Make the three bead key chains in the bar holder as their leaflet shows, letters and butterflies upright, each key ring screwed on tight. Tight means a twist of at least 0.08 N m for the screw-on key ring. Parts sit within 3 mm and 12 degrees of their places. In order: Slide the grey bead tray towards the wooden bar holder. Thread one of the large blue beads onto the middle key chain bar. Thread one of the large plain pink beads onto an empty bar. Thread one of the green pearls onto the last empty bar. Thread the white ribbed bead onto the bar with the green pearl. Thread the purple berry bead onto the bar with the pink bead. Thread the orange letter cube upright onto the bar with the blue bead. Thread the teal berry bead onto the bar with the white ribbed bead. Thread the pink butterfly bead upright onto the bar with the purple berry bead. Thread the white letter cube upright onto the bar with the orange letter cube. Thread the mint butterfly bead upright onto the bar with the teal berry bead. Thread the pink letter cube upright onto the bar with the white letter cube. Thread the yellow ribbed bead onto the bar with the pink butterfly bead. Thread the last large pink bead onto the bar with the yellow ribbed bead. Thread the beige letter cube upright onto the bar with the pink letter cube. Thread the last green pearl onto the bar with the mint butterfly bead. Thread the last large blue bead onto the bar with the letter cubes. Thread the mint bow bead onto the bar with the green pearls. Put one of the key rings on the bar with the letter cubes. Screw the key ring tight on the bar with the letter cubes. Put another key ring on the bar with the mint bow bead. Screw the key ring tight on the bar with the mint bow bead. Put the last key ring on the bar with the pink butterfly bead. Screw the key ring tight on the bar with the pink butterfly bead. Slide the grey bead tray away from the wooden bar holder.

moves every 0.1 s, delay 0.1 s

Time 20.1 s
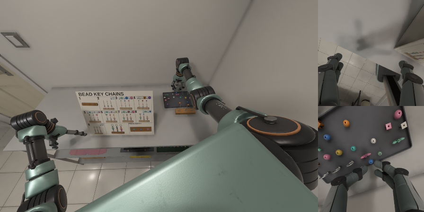C554 R537657408500600500405500531014t500484645i512515647m488515646e550592329 L371651301500600500590500544126t500575645i512426647m488426647e406615233

hold
hold
hold
R499496499
R499495500
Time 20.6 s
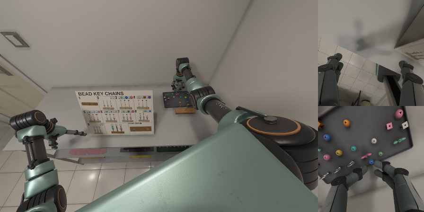C554 R537657408500600500405500531014t500484645i512515647m488515646e550593329 L371650301500600500590500544126t500575645i512426647m488426647e406616233

R500500499 L501499499
R500506498
R500506498
hold
